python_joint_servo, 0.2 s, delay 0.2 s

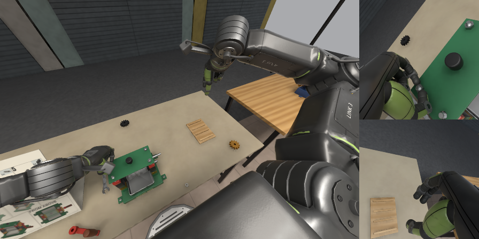R joints 118 71 -92 126 -106 102 -97, 414 -334 1156, 1 1 -100, 82 -57 1, 38, tips 15 21 124, 23 74 125, 6 73 125, -10 40 66, -21 39 59. L joints 97 49 -114 135 -138 62 -100, 390 111 953, 0 0 -100, -93 38 0, 5, tips 22 -32 106, 19 -59 107, 6 -44 64, -10 -43 58, -22 -41 52. Torso joints 456. Base. Head -28 47. Camera 92 -39 1424, 60 -32 -73, -47 -88 0
right.servo_j([2.060, 1.240, -1.602, 2.191, -1.854, 1.785, -1.692])
right.gripper.move(0.038)
right.move_thumb(0.015, 0.021, 0.124)
right.move_index(0.023, 0.074, 0.125)
right.move_middle(0.006, 0.073, 0.125)
right.move_ring(-0.010, 0.040, 0.066)
right.move_little(-0.021, 0.039, 0.059)
left.servo_j([1.698, 0.847, -1.987, 2.357, -2.405, 1.079, -1.748])
left.gripper.move(0.005)
left.move_thumb(0.022, -0.032, 0.106)
left.move_index(0.019, -0.059, 0.107)
left.move_middle(0.006, -0.044, 0.064)
left.move_ring(-0.010, -0.043, 0.058)
left.move_little(-0.022, -0.041, 0.052)
torso.move(0.456)
base.move(0.000, 0.000, 0.000)
head.move(-0.488, 0.820)

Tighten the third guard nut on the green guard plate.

right.servo_j([2.059, 1.245, -1.602, 2.190, -1.855, 1.783, -1.697])
right.move_middle(0.006, 0.074, 0.125)
right.move_little(-0.021, 0.040, 0.059)
left.servo_j([1.697, 0.845, -1.987, 2.356, -2.406, 1.079, -1.748])
left.gripper.move(0.018)
left.move_thumb(0.015, -0.023, 0.106)
left.move_index(0.017, -0.070, 0.108)
left.move_middle(0.006, -0.043, 0.072)
left.move_ring(-0.010, -0.041, 0.063)
left.move_little(-0.021, -0.039, 0.058)
